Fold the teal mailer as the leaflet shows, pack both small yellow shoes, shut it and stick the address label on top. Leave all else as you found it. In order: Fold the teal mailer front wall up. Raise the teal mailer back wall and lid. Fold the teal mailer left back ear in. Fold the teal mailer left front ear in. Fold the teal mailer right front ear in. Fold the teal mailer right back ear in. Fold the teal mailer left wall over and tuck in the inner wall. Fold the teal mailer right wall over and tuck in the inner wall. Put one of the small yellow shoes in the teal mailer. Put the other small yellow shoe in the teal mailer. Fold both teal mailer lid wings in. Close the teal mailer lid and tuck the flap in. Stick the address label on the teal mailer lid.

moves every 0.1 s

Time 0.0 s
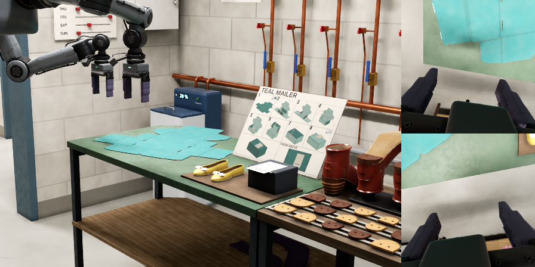C512 R441582764500600500566500425094e419493698 L397592851500600500566500425094e312566857

hold
R500498500 L500498500
R500493500e500493500 L500493500e500493500
R500486500e500485500 L500486500e500485500
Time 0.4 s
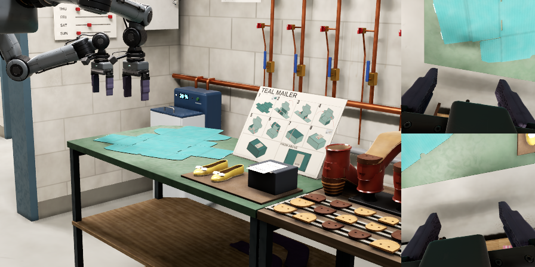C512 R441579764500600500566500425094e419492698 L397589851500600500566500425094e312565857

R500480500e500480500 L501480500e500480500
R500476500e499480500 L500476500e501479500
R500475500e499480499 L500474500e501479500
R500478500e500480500 L500478500e501480500
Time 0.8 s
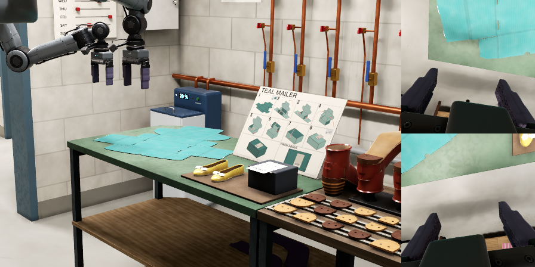C512 R441569764500600500566500425094e419483697 L397578851500600500566500425094e312555857

R500480500e500481500 L500481500e500481500
R500482500e500481500 L500482500e499481500
R500482500e500480500 L500482500e499480500
R500480500e500479500 L500480500e500480500
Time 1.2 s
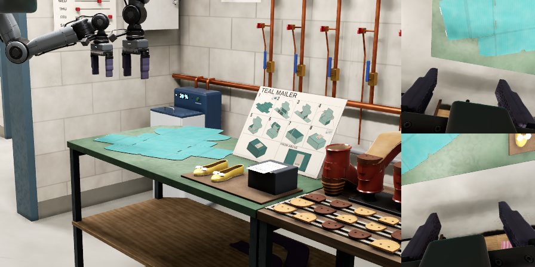C512 R441560764500600500566500425094e419474697 L397570851500600500566500425094e312546857

R500480500e500480500 L500481500e500480500
R500480500e500480500 L500480500e500480500
R500480500e500480500 L500480500e500480500
R500481500e500480500 L500480500e500480500
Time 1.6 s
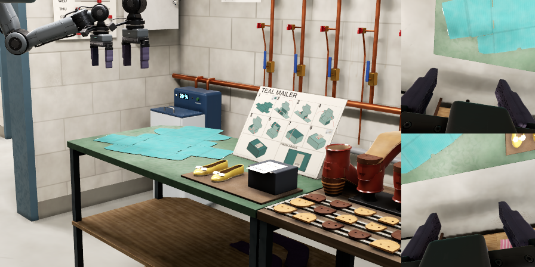C512 R441551763500600500566500425094e419465697 L397561851500600500566500425094e313537857

R500484500e501479501 L500484500e499480500
R500490500e502482501 L500490500e498484500
hold
hold
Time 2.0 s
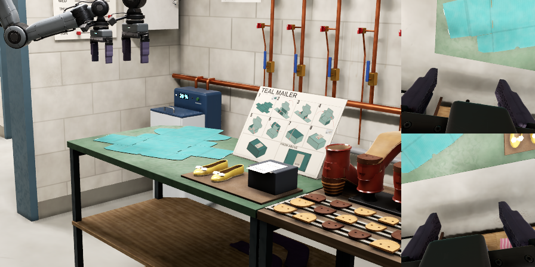C512 R441548763500600500566500425094e419458698 L397558851500600500566500425094e312531857

hold
L500499500
hold
hold
Le501499506
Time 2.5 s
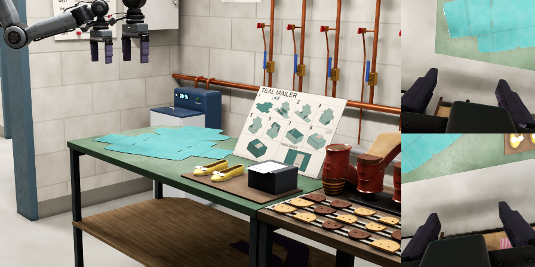C512 R441548763500600500566500425094e419458698 L397557851500600500566500425094e312531857

Le503498511
Le504498512
Le504497512
hold
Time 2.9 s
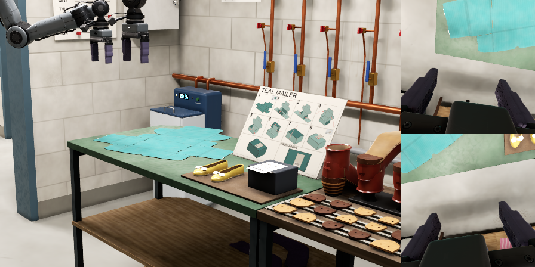C512 R441547763500600500566500425094e419458698 L397557851500600500566500425094e313530862

hold
hold
hold
B504496500
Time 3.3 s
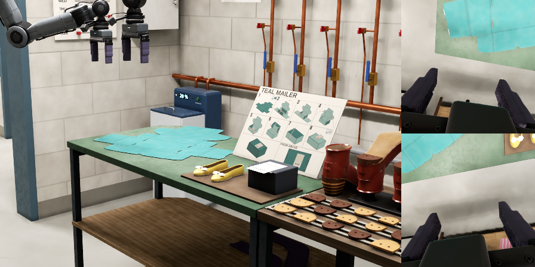C512 R441548764500600500566500425094e419458698 L397558851500600500566500425094e313530862

B511490501
B519484502
B526478503
B533473503
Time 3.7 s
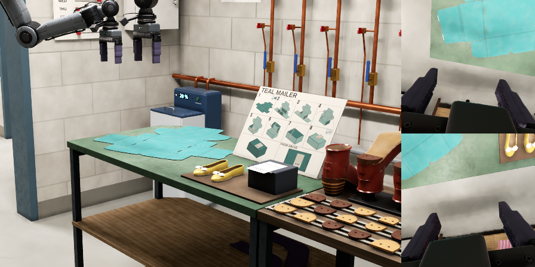C512 R453548765500600500566500425094e430458698 L409558852500600500566500425094e323530862

B538468504
B542464505
B546461505
B549459505
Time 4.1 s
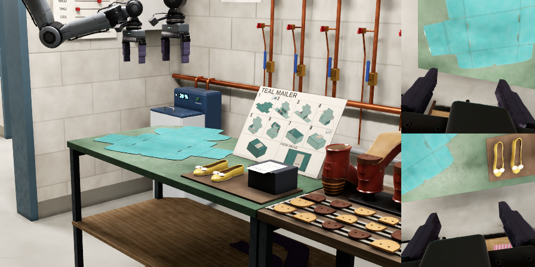C512 R480548767500600500567500426094e456458700 L434557854500600500567500426094e347530863

B551458505
B551458505
B550458505
B549459505
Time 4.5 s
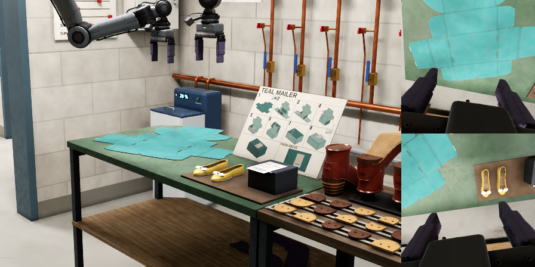C512 R510547771500600500569500427094e487458704 L463557856500600500568500427094e375530864

B546461505
B542464504
B537468504
B532473503
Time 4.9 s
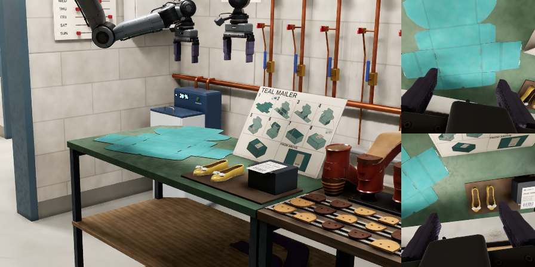C512 R534547773500600500570500428094e513458706 L486557859500600500569500428094e400530865

B526479503
B519485502
B511490501
hold
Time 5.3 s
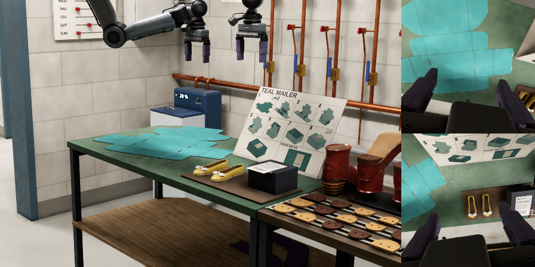C512 R544547775500600500570500429094e525458708 L496557860500600500570500428094e411530866

hold
hold
hold
hold
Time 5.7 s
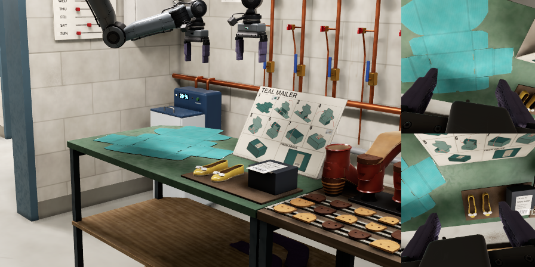C512 R543547775500600500570500429094e525458708 L495557860500600500570500428094e411530866

L500500501
L502501505503502499500
L506504512508504497500
L510506519512507495500e496499514
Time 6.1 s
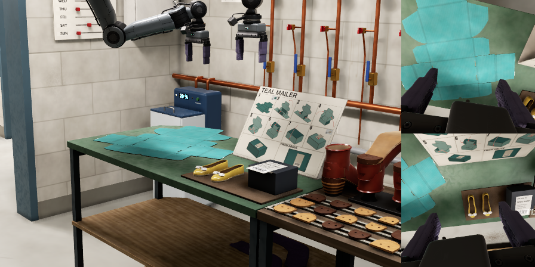C512 R544547775500600500570500429094e525458708 L497559863503600508567504425094e411530869

L514506526516511493500e494499518
L518507529518515491500e493497525
L520508530519519490500e491495531
L520510528520522490500e489492535
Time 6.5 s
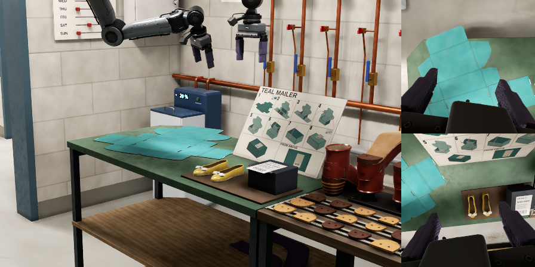C512 R544547775500600500570500429094e525458708 L505562876522592533547519414094e408528879

L517514524518525491500
L511520518514529494500
L501528514511531497500e484485541
L488535511507531501500e483481542
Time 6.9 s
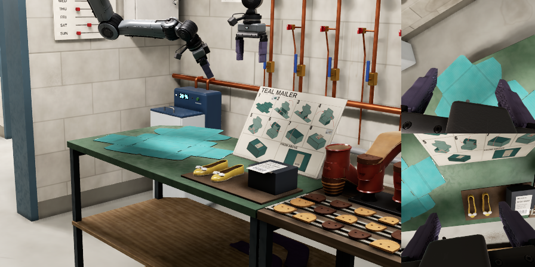C512 R544548774500600500570500429094e525458708 L508573884544582536509536407094e402523897

L472541512502529507500e481479539
L456545512498526512500e480478535
L442545516495522516500e480478532
L432541519493518520500e480478528
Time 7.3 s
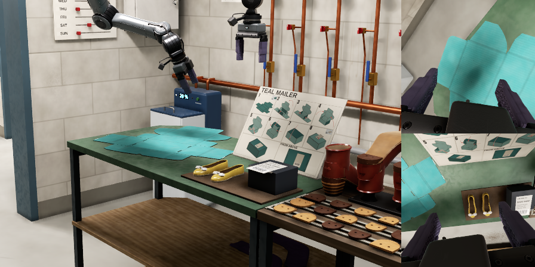C512 R543548775500600500570500429094e525458708 L487592890537591517468530410094e393513913

L427533520492513521500e482479524
L427524520492509521500e484480520
L433516519493505519500e486483516
L444509515494502516500e489486512
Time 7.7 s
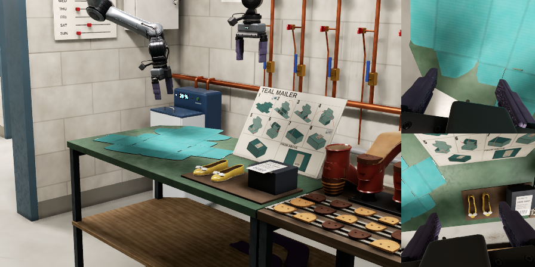C512 R544547775500600500570500429094e525458708 L456601899510599503451508413094e385504922

L457505511496501513500e493490508
L474502507498501508500e497493505
L489501502
L498500500499500501500
